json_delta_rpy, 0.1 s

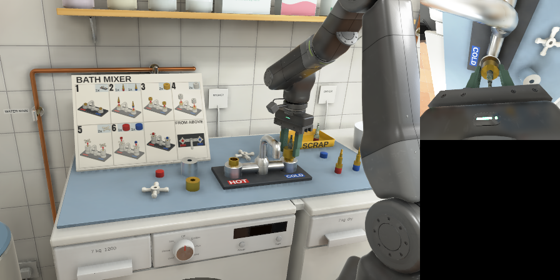R 421 -322 86, 0 0 -100, 95 -32 0, 39. Base. Camera 71 589 471, 54 -76 -36, -81 -59 3

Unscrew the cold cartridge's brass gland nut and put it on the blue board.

{"arm": {"position": {"x": -0.3, "y": 0.0, "z": 0.2}, "rotation": {"roll": 0.0, "pitch": 0.0, "yaw": 11.4}, "grip": 0.00}}
